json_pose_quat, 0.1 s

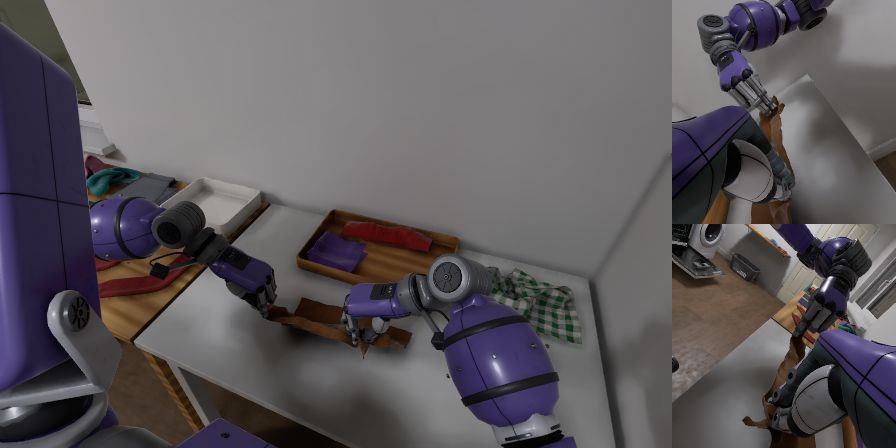R 434 -169 930, -2 20 -98, -11 97 21, 0, tips 15 35 125, 24 46 124, 8 48 126, -10 44 55. L 413 17 929, 2 -20 -98, -11 97 -20, 0, tips 9 -43 124, 17 -50 125, 7 -45 63, -10 -43 56. Base. Camera 88 -302 1468, 71 34 -61, 41 -91 -3
{"right": {"position": [0.434, -0.169, 0.930], "rotation": [0.005, 0.054, -0.993, -0.103], "gripper": 0.000, "thumb": [0.015, 0.035, 0.125], "index": [0.024, 0.046, 0.124], "middle": [0.008, 0.048, 0.126], "ring": [-0.010, 0.044, 0.055]}, "left": {"position": [0.413, 0.017, 0.929], "rotation": [0.005, -0.055, 0.993, -0.101], "gripper": 0.000, "thumb": [0.009, -0.043, 0.124], "index": [0.017, -0.050, 0.125], "middle": [0.007, -0.045, 0.063], "ring": [-0.010, -0.043, 0.056]}, "base": [0.000, 0.000, 0.000]}

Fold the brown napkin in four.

{"right": {"position": [0.434, -0.169, 0.933], "thumb": [0.017, 0.058, 0.117], "index": [0.021, 0.039, 0.121], "middle": [0.005, 0.039, 0.121], "ring": [-0.010, 0.043, 0.056]}, "left": {"position": [0.413, 0.017, 0.932], "rotation": [0.004, -0.055, 0.993, -0.103], "thumb": [0.016, -0.059, 0.119], "index": [0.020, -0.035, 0.118], "middle": [0.007, -0.044, 0.063]}}
